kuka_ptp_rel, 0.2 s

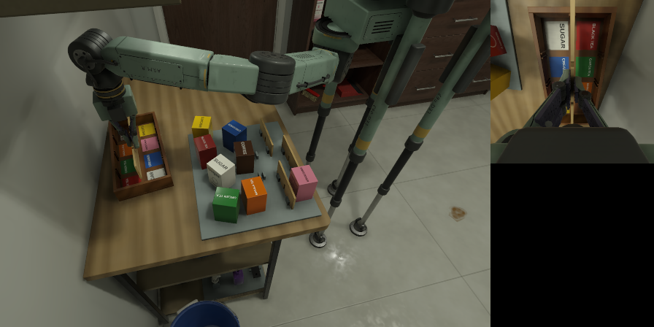R joints -43 107 92 66 73 95 60, 841 98 903, 0 0 -100, 99 10 0, 4. Torso joints 580. Base. Camera 681 687 1410, -17 -64 -75, -97 26 1

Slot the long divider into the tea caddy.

PTP_REL {A1 0.60, A2 0.25, A3 0.67, A4 0.07, A5 0.66, A6 0.26, A7 -0.40}
GRIP(0.4)
